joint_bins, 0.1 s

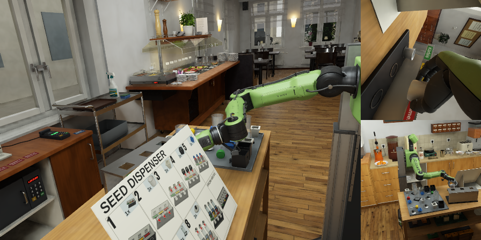R joints -8 76 108 -78 16, 436 -635 123, -17 -91 -38, 98 -20 4, 40, tips 15 17 125, 24 71 125, 6 72 125, -10 43 56. Torso joints 657. Base. Camera 1171 -202 519, -83 -47 -30, -47 88 -8

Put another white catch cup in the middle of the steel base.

141 115 118 137 112 65 128 128 128 128 128 128 128 128 128 128 128 128 128 128 128 128
